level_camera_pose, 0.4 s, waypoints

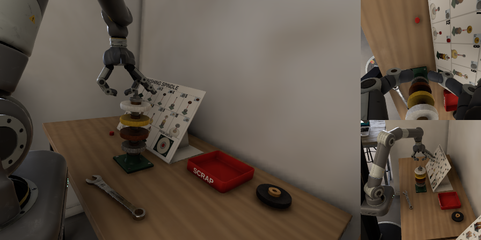R -215 158 803, 6 100 4, 88 -7 47, 26, tips 0 -26 158, 30 124 157, 0 24 160, -30 124 157. Camera 374, 3 28 96, 99 -11 0
R446540451506600504588493547026t500500500i500500500m500500500r500500500

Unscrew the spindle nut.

R453531440506600499598493481026
